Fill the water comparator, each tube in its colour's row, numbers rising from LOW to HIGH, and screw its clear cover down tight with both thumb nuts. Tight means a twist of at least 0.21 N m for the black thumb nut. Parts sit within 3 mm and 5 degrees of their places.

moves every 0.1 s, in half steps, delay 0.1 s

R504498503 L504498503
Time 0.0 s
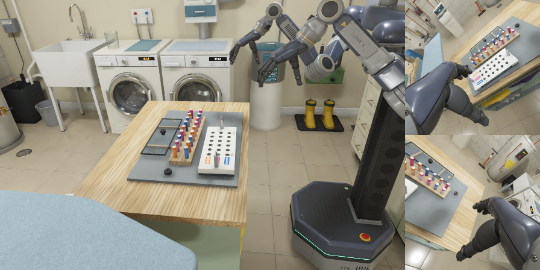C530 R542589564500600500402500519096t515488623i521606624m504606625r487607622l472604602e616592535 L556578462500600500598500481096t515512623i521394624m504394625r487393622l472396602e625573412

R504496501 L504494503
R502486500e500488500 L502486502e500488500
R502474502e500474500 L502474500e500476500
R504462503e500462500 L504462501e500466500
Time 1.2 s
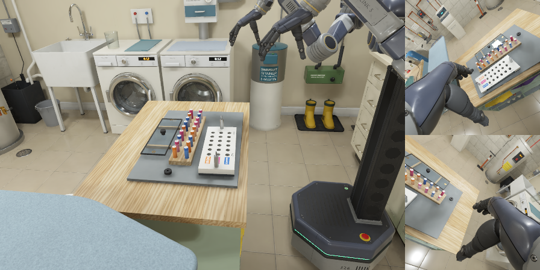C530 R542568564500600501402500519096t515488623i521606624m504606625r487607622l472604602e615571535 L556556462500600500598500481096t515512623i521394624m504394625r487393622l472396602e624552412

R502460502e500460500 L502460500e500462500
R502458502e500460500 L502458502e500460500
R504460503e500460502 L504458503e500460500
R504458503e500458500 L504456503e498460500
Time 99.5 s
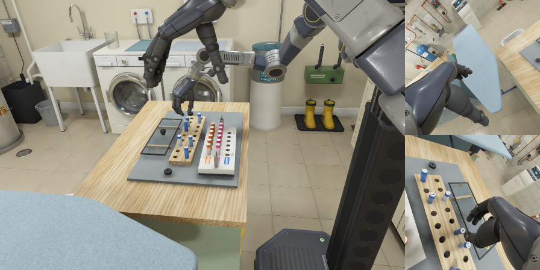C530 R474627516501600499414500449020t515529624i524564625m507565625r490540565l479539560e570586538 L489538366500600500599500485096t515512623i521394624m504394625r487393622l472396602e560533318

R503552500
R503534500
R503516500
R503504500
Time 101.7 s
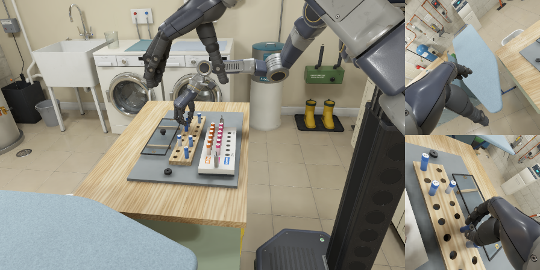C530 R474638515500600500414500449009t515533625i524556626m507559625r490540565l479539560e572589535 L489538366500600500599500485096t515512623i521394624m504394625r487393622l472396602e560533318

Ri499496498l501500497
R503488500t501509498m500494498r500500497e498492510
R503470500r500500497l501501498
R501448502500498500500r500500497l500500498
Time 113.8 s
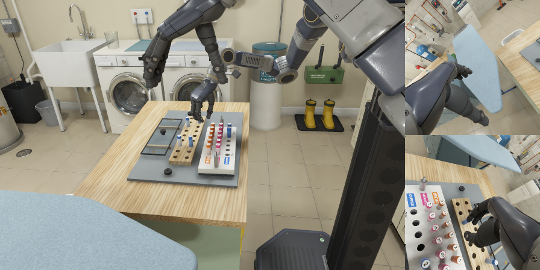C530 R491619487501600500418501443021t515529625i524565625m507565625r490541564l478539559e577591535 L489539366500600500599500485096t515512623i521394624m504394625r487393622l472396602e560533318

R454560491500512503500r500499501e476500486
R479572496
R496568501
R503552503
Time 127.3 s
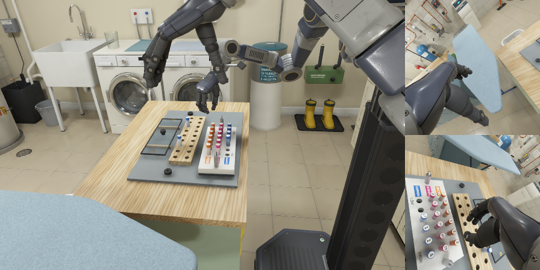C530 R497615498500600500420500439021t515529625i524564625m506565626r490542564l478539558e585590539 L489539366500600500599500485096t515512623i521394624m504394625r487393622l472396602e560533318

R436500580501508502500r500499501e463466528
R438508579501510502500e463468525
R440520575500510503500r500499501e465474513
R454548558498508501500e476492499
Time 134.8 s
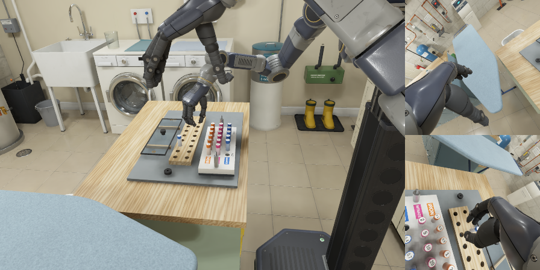C530 R484619480501600500418500442020t515529624i524564625m506565625r490540564l478540558e569589533 L489539366500600500599500485096t515512623i521394624m504394625r487393622l472396602e560533318

R433532529501510502500l500500501
R458562521501510502500
R482574512
R498570507
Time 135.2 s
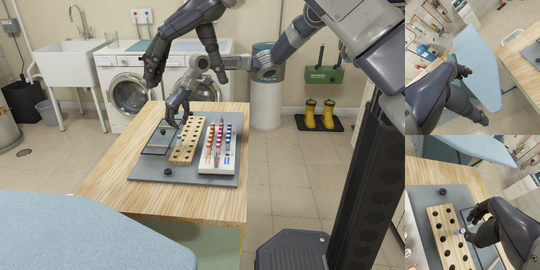C530 R469625485501600500414501448020t515529624i524564625m506565625r490540566l478540559e560585532 L489539366500600500599500485096t515512623i521394624m504394625r487393622l472396602e561533318

R504552505
R504534502
R503518500
hold
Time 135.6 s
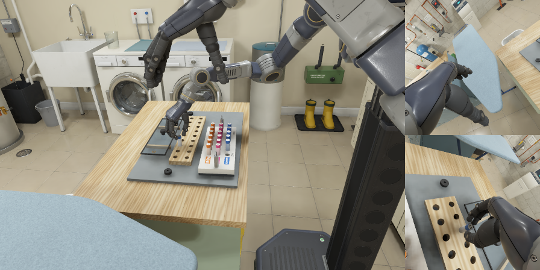C530 R468637486500600500414500449020t515529624i524564625m506565625r490540566l478540559e562588529 L490538366500600500599500485096t515512623i521394624m504394625r487393622l472396602e561533318

hold
R503498503
Rt500504500i500497501m500495500
Rt500505500
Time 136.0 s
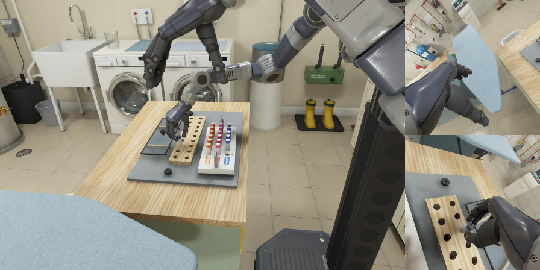C530 R469638486500600500414500449020t515529624i524564625m506565625r490540566l478540559e562588529 L489539366500600500599500485096t515512623i521394624m504394625r487393622l472396602e561533318

Rt500505500i500495500m500494500
Rt500505500i500493500m500494500
Rt501500500i500494500m500499500
Ri500494499m500500499
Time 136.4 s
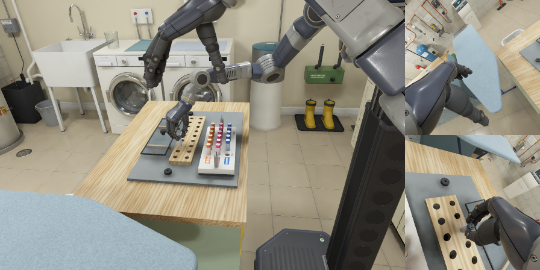C530 R469638486500600500414500449011t515533625i524559626m506559626r490540566l478540559e562588529 L489539366500600500599500485096t515512623i521394624m504394625r487393622l472396602e561533318

Rt500505499i499498499m500497499
Rt500511497i499497498m500494498r500501498l501500499
R503496500i499498499r500500497l501500497
R503480500t501510497i499496499r500500497
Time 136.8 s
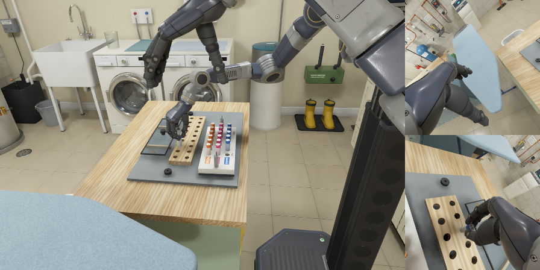C530 R469638486500600500414500449009t515533625i524557626m507558626r490540566l478540559e562588529 L489539366500600500599500485096t515512623i521394624m504394625r487393622l472396602e561533318

R501458502r500500497l501500498e490486513
R501430502500496500500t501510497r500500497l500500498e484476521
R506412501500492500500m499494497r500500497l500500498e479472522
R521412491500490500500t501511497i499495498r500500497l500500498e488478520
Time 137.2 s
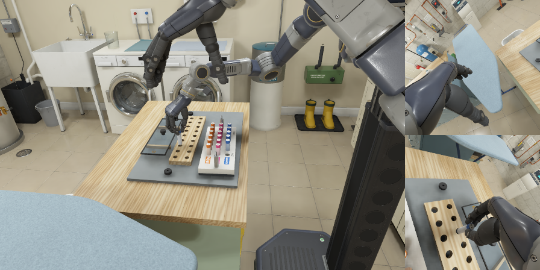C530 R468629486500600500415500448008t515534624i524557626m507558626r490540562l479540556e561586532 L489539366500600500599500485096t515512623i521394624m504394625r487393622l472396602e561533318

R540424480499490498500t501512497i499494498m499493497r500500497l500501498e500488516
R566454467499490498500t501513496l500501498e519506508
R583482456500490500500m500493497r500501498l500501498e537524498
R590496452500490500500e544532490
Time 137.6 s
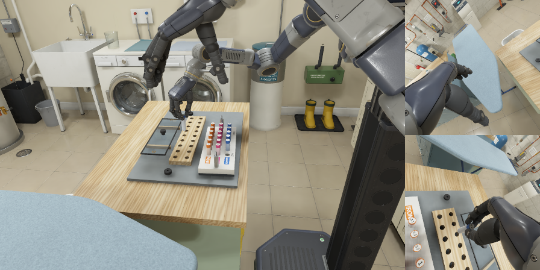C530 R477613481500600500419500442007t515535625i524556626m506558626r490540558l479541553e562584535 L489539366500600500599500485096t515512623i521394624m504394625r487393622l472396602e561533318

R592500451499492498500e544532487
R592500451499490498500t501512496r499501499l500501499e544530485
R590502452502490499500e546528481
R589512454502490499500e549528475
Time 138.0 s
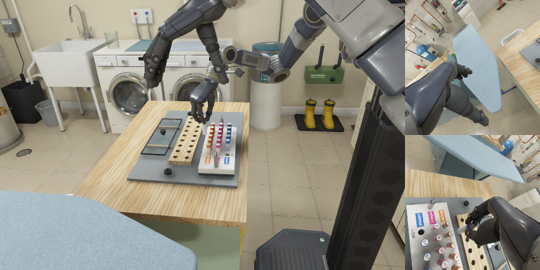C530 R496613471500600499423499436007t515535624i524556626m506558626r490541557l478541551e572591532 L490538366500600500599500485096t515512623i521394624m504394625r487393622l472396602e560533318

R581522457500490500500r500502499e557530472
R554544471e557526472
R527562486
R510558497
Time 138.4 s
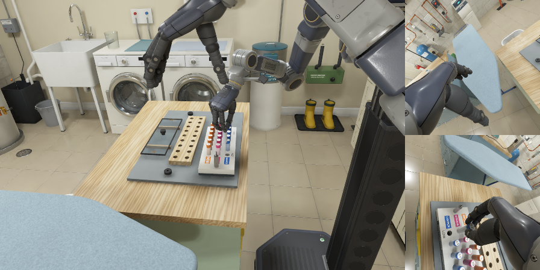C530 R512618462499600500427499432007t515535624i524556626m506558626r490543556l478542551e585597526 L490538366500600500599500485096t515512623i521394624m504394625r487393622l472396602e560533318

R504542502
R503522503
hold
hold
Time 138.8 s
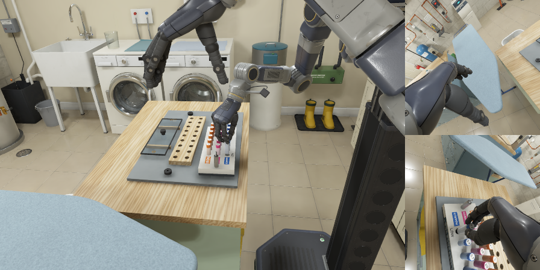C530 R513628461500600500427500431007t515535624i524556626m506558626r490543556l478542551e591599524 L489539366500600500599500485096t515512623i521394624m504394625r487393622l472396602e560533318

R503498500
hold
R503502500
R503508500
R503510500
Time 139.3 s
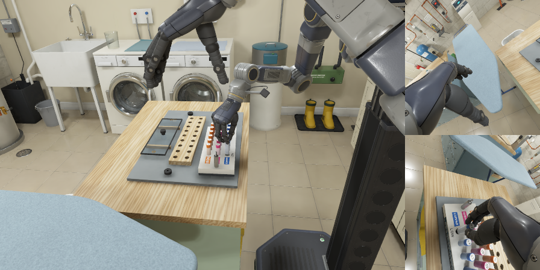C530 R514628461500600500427500431007t515535624i524556626m506558626r490543556l478542551e591599524 L489539366500600500599500485096t515512623i521394624m504394625r487393622l472396602e560533318

R503510500
R503510500
R503508500
R503504503
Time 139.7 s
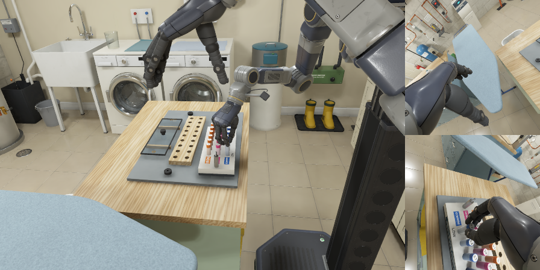C530 R514631461500600500427500431007t515535624i524556626m506558626r490543556l478542551e592599524 L489539366500600500599500485096t515512623i521394624m504394625r487393622l472396602e560533318

hold
R501500502
hold
R503502500t500509497i499496498m499494497
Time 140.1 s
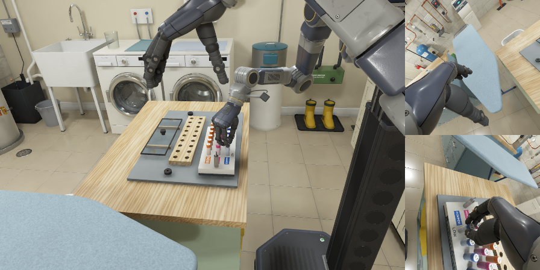C530 R514631461500600500427500431007t515535624i524556626m506558626r490543556l478542551e592599524 L489539366500600500599500485096t515512623i521394624m504394625r487393622l472396602e560533318

R503512503t500503499i500499499m500498499
R503522503t500499500i500501500m500501500
Rt500498500i500502500m500502500
R501498502t500497500i500503500m500503500
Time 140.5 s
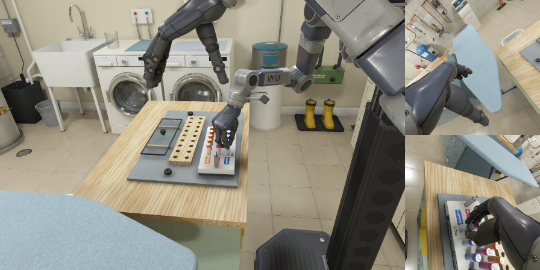C530 R514634461500600500427500431009t515533625i525557625m506559626r490543556l478542551e593599525 L489539366500600500599500485096t515512623i521394624m504394625r487393622l472396602e560533318

R503476500t500496500i500505500m500504500
R501452502t500490500i500513500m500511500r500498504l500498504
R494426508500508500500t500492500i499511500m500509500r500499504l500499503
R483416517500516500500t500495500i499507500r500498507l501498505
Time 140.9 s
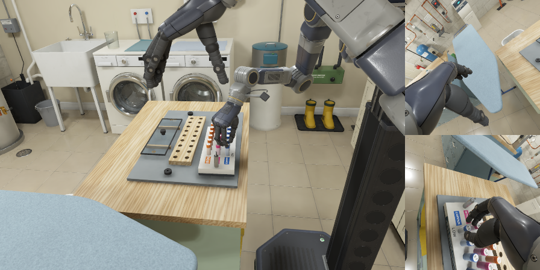C530 R513629461500600500427500431021t515528625i525564625m506565626r490542557l478541552e591599524 L489539366500600500599500485096t515512623i521394624m504394625r487393622l472396602e560533318

R455442537500518500500l500500503
R427478557500518500500r500500503l500500503
R414496568500518500500r500500502l500500502
R412500569498518501500r500500502e451470532
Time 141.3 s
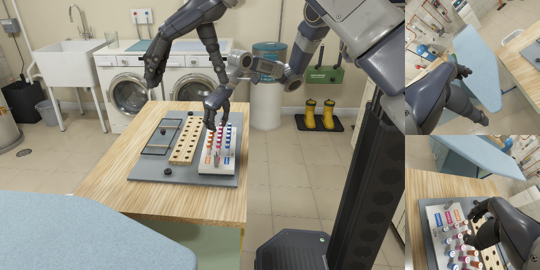C530 R504617468500600500419500441033t515523625i524570625m506571626r490540563l478540557e581597526 L490539366500600500599500485096t515512623i521394624m504394625r487393622l472396602e560533318

R415500570498520501500l501500501
R415498570500520500500r500500501l501500501
R415498567501518502500r500500501
R415498567500518503500l500499501
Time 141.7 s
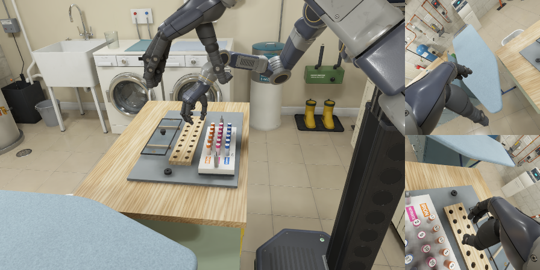C530 R484617483501600500411501454033t515523625i524570625m506571626r490540565l479540558e570590532 L489538366500600500599500485096t515512623i521394624m504394625r487393622l472396602e560533318

R415500567500520503500e452464514
R415500570501520502500
R415500570501518502500
R418504564500518503500
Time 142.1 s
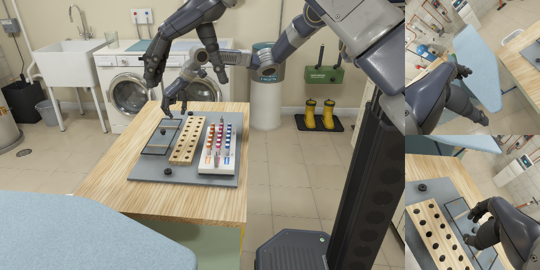C530 R464617498501600500406501467033t515523625i524570625m506571626r490540566l478539559e559582535 L489538366500600500599500485096t515512623i521394624m504394625r487393622l472396602e561533318

R438534551501520502500
R461566534501518502500
R483580517501510502500
R499576506501504502500
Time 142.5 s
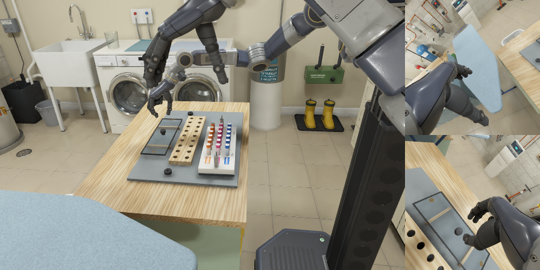C530 R450625509501600500402500480033t515523625i524570625m506571626r490540566l478539559e551578532 L489539366500600500599500485096t515512623i521394624m504394625r487393622l472396602e561533318

R506560501e502510490
R504540502
R504518502
R504506499
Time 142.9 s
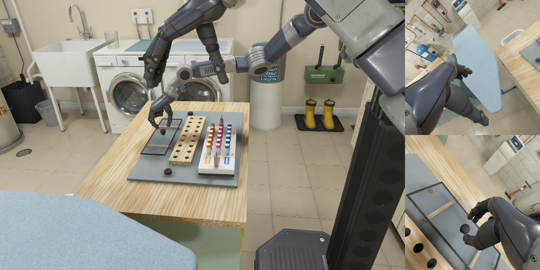C530 R449638510500600500402500482033t515523625i524570625m506571626r490540566l478539559e551580529 L489539366500600500599500485096t515512623i521394624m504394625r487393622l472396602e561533318

hold
hold
R501504502
R500512503
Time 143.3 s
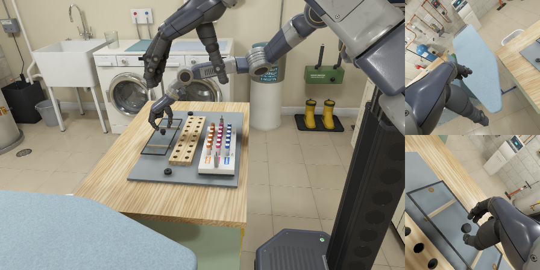C530 R449638509500600500402500482033t515523625i524570625m506571626r490540566l478539559e551580529 L489538366500600500599500485096t515512623i521394624m504394625r487393622l472396602e561533318

R501520502
R503522500
R503514500
hold
